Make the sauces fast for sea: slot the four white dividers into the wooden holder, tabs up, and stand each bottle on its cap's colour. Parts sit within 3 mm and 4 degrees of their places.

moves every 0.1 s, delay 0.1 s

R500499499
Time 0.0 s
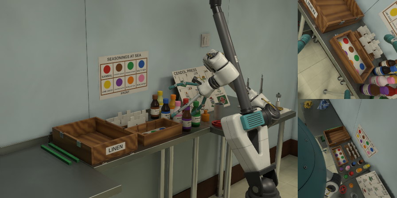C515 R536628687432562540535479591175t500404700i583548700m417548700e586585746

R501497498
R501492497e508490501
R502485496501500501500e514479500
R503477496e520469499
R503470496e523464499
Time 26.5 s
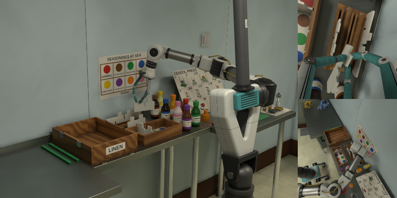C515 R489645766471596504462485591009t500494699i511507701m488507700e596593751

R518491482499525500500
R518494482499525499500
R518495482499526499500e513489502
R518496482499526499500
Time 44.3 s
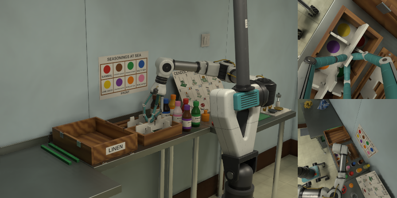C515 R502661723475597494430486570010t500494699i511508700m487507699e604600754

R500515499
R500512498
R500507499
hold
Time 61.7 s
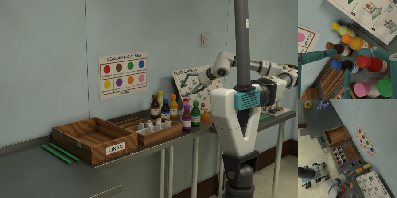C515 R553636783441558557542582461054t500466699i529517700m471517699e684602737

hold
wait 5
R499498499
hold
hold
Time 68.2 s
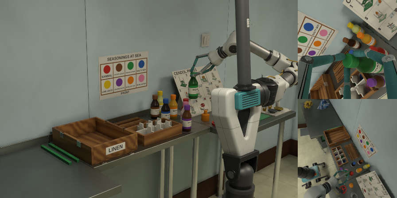C515 R559604766437559551546581463024t500488699i519509701m480511701e682596737

R449498470500502501500
R441498466
R436498463501502500500
R434498461
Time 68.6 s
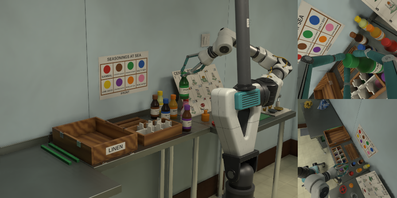C515 R540603757438559552545581462024t500488699i519509701m480511701e661592749

R434498462500502500500
R440498464
R447498469500502501500
R457502474
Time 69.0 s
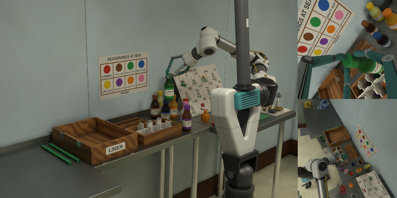C515 R520603747439559553544581461024t500488699i519509701m480511701e634586754

R466508479e473464492
R475520484
R482529488
R489537491500500500500
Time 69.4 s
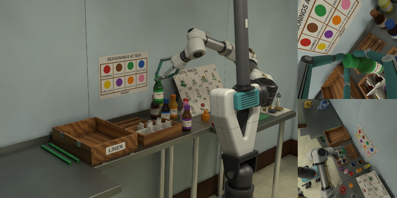C515 R511607742440558554543581461024t500488699i519509701m480511701e625578753

R492540495
R496533496
R499525496
R500514497
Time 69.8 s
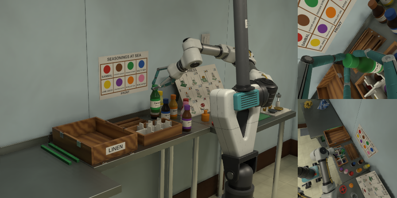C515 R508620741440558554543581461024t500489699i519509701m480511701e623583754

hold
hold
hold
hold
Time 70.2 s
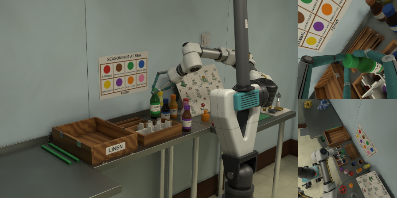C515 R508622741439558554543581461024t500489699i519509701m480511701e623584754

R500502498
R500507498500500501500
R500515498
R500523498e503512502
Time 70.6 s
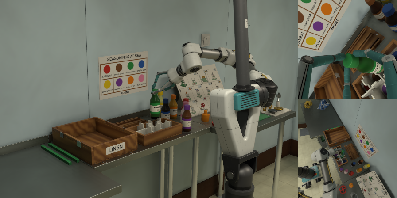C515 R508624740439558554543581461024t500489699i519509701m480511701e623585754

R500529498e503515503
R500534498e501517502
R500535498e502519503
R500533499e501518502
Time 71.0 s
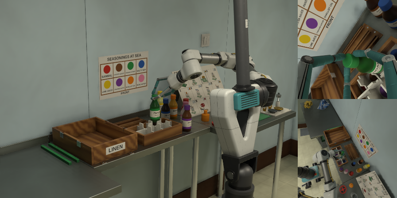C515 R508633740439558554543582461024t500489699i519509701m480511701e622590755

R500529498
R500524498
R500518498
R500513498
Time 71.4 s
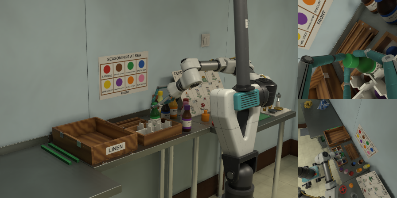C515 R508643741439558554543581461024t500489699i519509701m480511701e622595756

hold
hold
hold
hold
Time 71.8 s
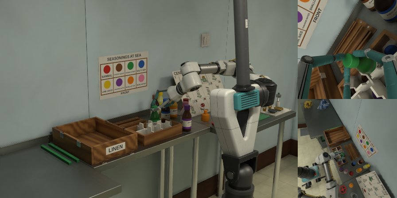C515 R508645740439558554543582461024t500489699i519509701m480511701e622596756

Rt500489500i512507500m487507500
Rt500492498
Rt500492498m487507500
R500500499t500487500i509506499m493504499
Rt500484502i503502499m500501499
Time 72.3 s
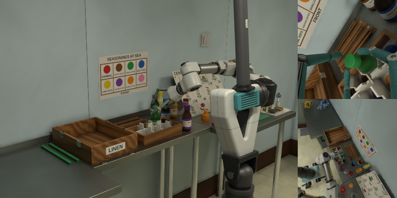C515 R508645740439558554543582461049t500479697i531516701m467518701e622596756

Ri500501499m502500499
Ri497500499m503499499
hold
hold
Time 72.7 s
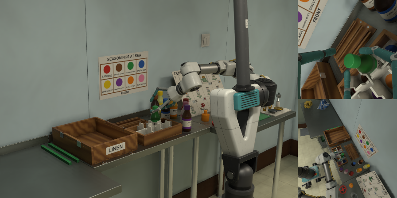C515 R508645741439558554543581461058t500464700i531518699m469518700e622596756

R501498499
R502497499500500499500
R502497499
hold
hold
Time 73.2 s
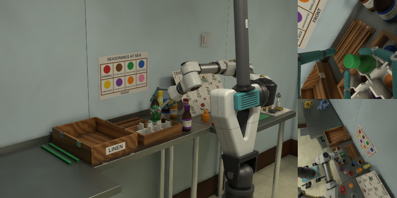C515 R509645741439559554544581461058t500464700i531518699m469518700e622596756

hold
Rt500511501i490494502m510494502
Ri487492500m513493500
Rt500512501i487492499m514492499
Rt500514499i485491497m516491497
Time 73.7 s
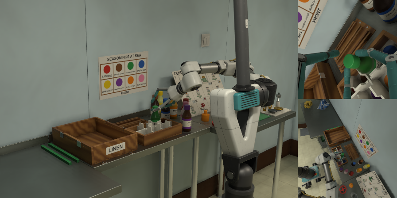C515 R509645741439559554544581461035t500476701i521512700m479512700e622596756

Ri485491497m517491496
Ri484493496m516493495
Ri485496496m515496495
Rt500502500
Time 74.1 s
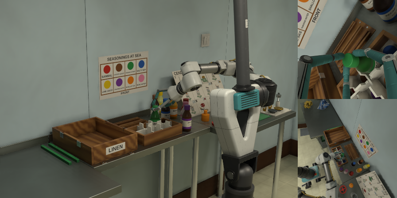C515 R509645741440559554544581461024t500486700i520508701m481508700e622596756

Rm514497496
Rt500503499
hold
hold
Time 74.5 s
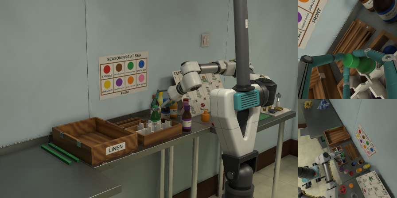C515 R509645741439559554544581461024t500488699i520509701m481509700e622596756

R500496498
R500493498
R500491498
R500491499
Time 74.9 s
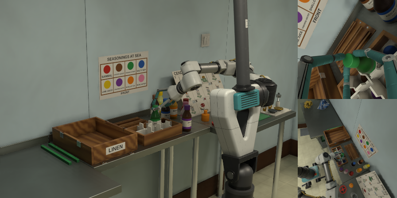C515 R508644741439559554543581461024t500488699i520509701m481509700e622595756

hold
R501495499
R501497498
hold
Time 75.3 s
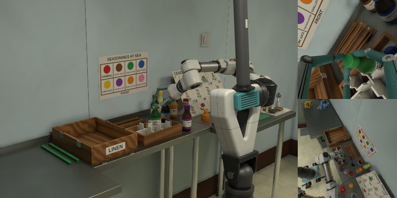C515 R509643741439559554543581461024t500488699i520509701m481509700e622594756

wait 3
R499498498
R498499498
R497500499
R498504499
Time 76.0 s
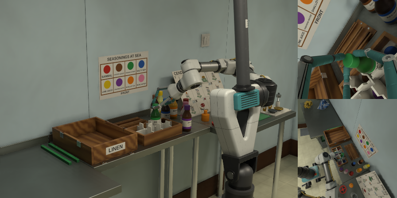C515 R508643741439559554543581461024t500488699i520509701m481509700e622595756

R499507499
R500506498
R500503498
hold
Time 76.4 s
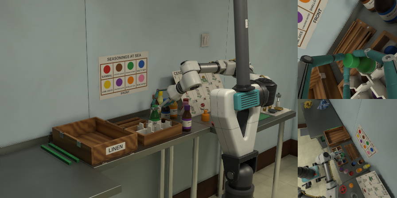C515 R508645741440559554544581461024t500488699i520509701m481509700e622596756

hold
hold
Rt500489499i513507500m488507500
Rt500492498
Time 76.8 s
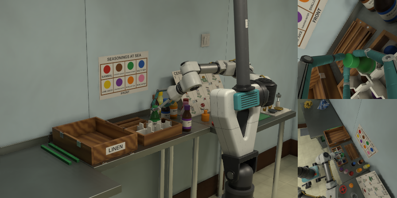C515 R508645741439559554544581461024t500488699i520509701m481509700e622596756

Rt500490499i513507500m488506500
Rt500485501i507505500m491505500
Rt500485501i501502499m497503499
Rt500490501i498501499m500501499
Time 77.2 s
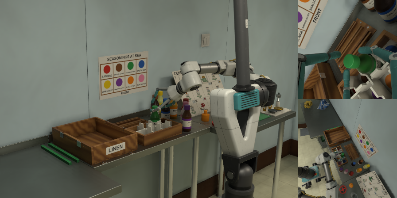C515 R508645741439559554543581461059t500467699i534518700m467518700e622596756

Rm502500499
Rm502500500
Ri499500500
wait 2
R499493498t500502500i496498499m503498499
R500487499t500511498i485491496m515491496e504491499
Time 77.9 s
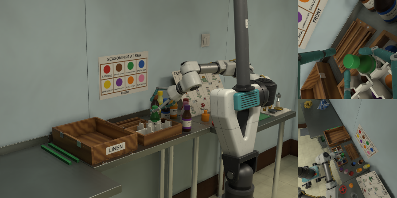C515 R508645741439559554543581461058t500465699i531518700m469518700e622596756

R501480500500501500500t500502500i496498499m504498499
R505476503501502500500i503502501m498502501
R510477509500505500500m492505502
R517480515501508500500t500498501
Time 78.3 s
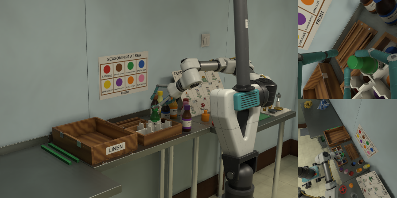C515 R509639742440558555543581460050t500468699i527515699m474516699e623592755

R524485523500512500500
R530488528501514500500
R536490535501518500500e526497500
R542493540501520500500e530498499
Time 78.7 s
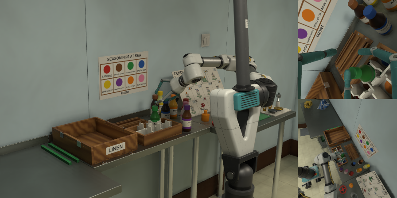C515 R518634751449558563537581455054t500466700i529517699m471517699e629590755

R546494545501522500500e532498498
R548496548501524500500e531500498
R547497548501524500500
R544499545501522500500
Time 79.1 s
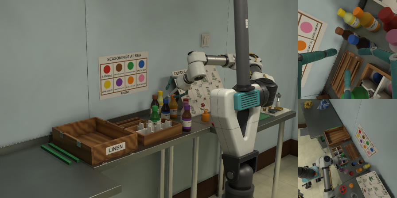C515 R533633764463558573526582449054t500466700i529517699m471517699e638590754

R540500540501520500500
R535502535501518500500
R530503529501515500500
R523504523501512500500
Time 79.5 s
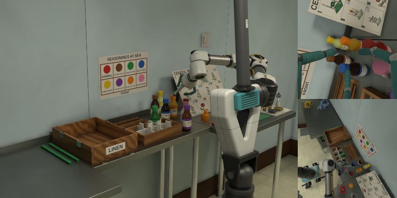C515 R547634778479557579514582445054t500466700i529517699m471517699e644592754

R517505517501509500500
R512506511500506500500
R507505506
R503502502
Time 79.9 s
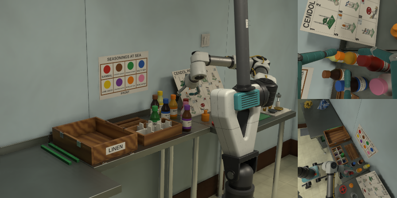C515 R553636784487557581509582444054t500466700i529517699m471517699e646593753

hold
hold
hold
R500502498
R501506497e503501499
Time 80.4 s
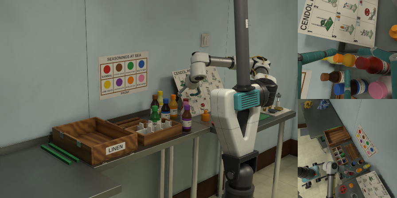C515 R553636784488557581508582444054t500466700i529517699m471517699e646594753

R501513497
R501517497501501500500
R500519498
R500518499
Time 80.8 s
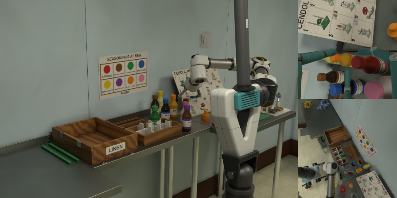C515 R554641784488556582508583444054t500466700i529517699m471517699e646595754

R500515499
R500512498
hold
hold
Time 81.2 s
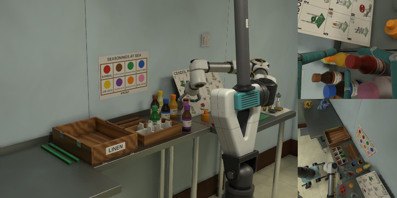C515 R554646784488556582508583444054t500466700i529517699m471517699e646597754

hold
hold
Rt500513500i490494500m510494500
R500499499t500512501i487493500m512493500
Rt500512500i487493499m512493499
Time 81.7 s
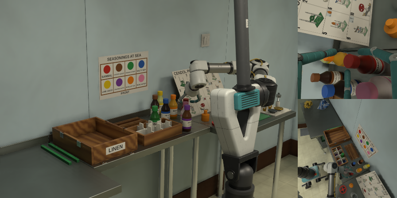C515 R554646784488556582508583444036t500477700i521512699m478513699e646597754

Rt500510499i487492498m513492498
Rt500508499i485492497m514493498
Ri486494497
Ri486496497m513497498
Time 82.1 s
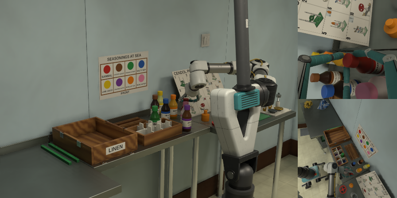C515 R554647784488556582508583444025t500486699i519508701m479509701e646597754

Ri486497497m514497497
hold
hold
R500492498
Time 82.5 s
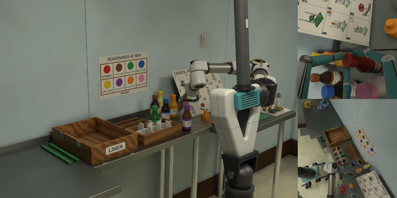C515 R554647784488556582508583444025t500487699i519508701m479509701e646597754

R500486498
R499475498
R499467498
R498455497e503482498
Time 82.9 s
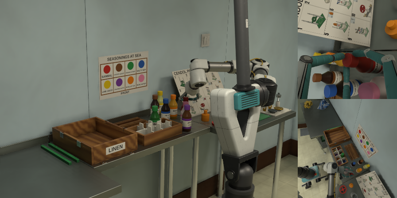C515 R554643784488556582508583444025t500487699i519509701m480509701e646595754

R498446496500499500500e502478496
R496437494e500473496
R493431491500498500500e497472496
R489430487500497499500
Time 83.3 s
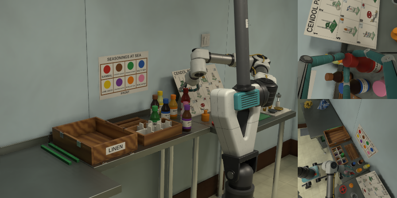C515 R553623783487557581508582444025t500487699i519509701m479509701e645587753

R485431483500496499500
R480439478500495500500e483470495
R476447473500493500500e485464492
R472460468501492500500e483464491
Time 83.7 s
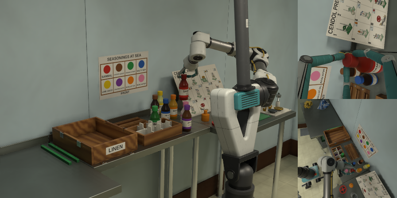C515 R547604778484557580512582444025t500487699i519509701m479509701e639577751

R468470465501491500500e480464489
R463482460500490500500e476473492
R458490456500488500500e470480493
R454496451500487500500e465486495
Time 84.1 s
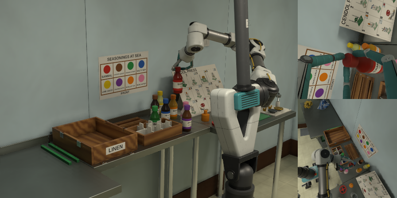C515 R537597768477557579517582446025t500487699i519509701m479510701e631567748

R452498449500486500500e461489494
R451500448500486500500e459492494
R451502448500486500500e458494493
R450505448500486501500e457495491
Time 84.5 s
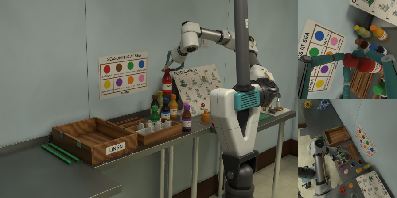C515 R520597753465557575525582449025t500487699i519509701m479510701e617563746

R451507448500486501500
R451511448500486500500
R452514449499486500500
R454520451499487500500
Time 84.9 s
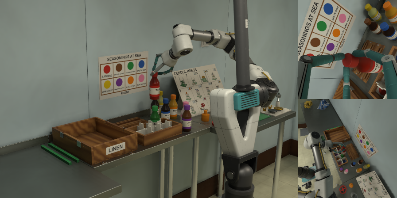C515 R502600735454557568533582454025t500487699i519509701m479510701e602562743

R457524454499488500500
R464530461500490500500
R470534468500491500500
R480536477e480515498
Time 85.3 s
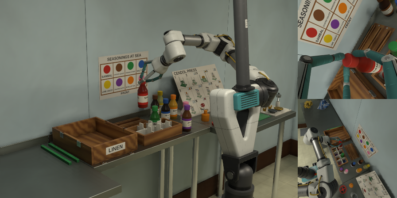C515 R490608723447558562538582457025t500487699i519509701m479509701e590565740

R487535485500496501500
R494529491
R497522495
R499513497500499500500
